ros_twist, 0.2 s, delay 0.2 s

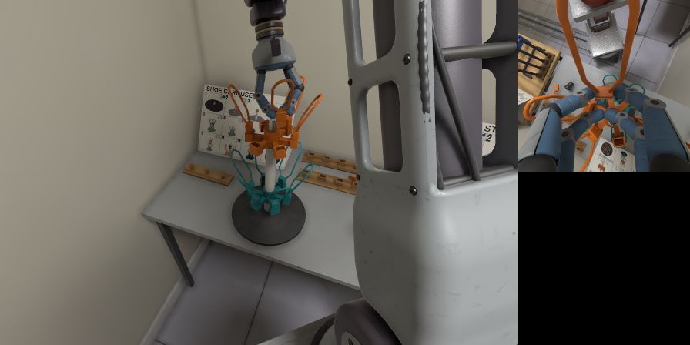R 720 -50 405, -45 -2 -89, 21 97 -13, 21, tips 18 -18 146, 18 19 147, -18 7 142, -18 -6 142. Base. Head -19 44. Camera 251 163 698, 68 -23 -69, -32 -95 0

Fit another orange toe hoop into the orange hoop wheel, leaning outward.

twist: {linear: {x: -0.003, y: -0.004, z: -0.059}, angular: {x: 0.21, y: 0.13, z: 0.21}}
gripper: {position: 0.006}
thumb: {thumb_x: 0.000, thumb_y: 0.000, thumb_z: 0.000}
index: {index_x: 0.000, index_y: 0.000, index_z: 0.000}
middle: {middle_x: 0.000, middle_y: 0.000, middle_z: 0.000}
ring: {ring_x: 0.000, ring_y: 0.000, ring_z: 0.000}
cmd_vel: {linear: {x: 0.000, y: 0.000}, angular: {z: 0.00}}
head: {pan: 0.00, tilt: 0.00}
